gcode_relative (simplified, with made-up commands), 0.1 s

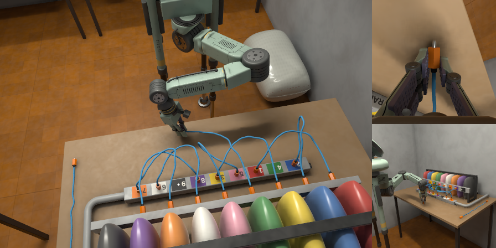R 573 -93 36, 16 27 -95, -85 52 0, 14. Base. Camera 1200 -120 1078, -53 4 -85, 16 99 -5

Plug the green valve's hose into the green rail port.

G91 G1 X8.0 Y16.0 Z14.7 A0.6 B-2.5 C-3.0 S0.0
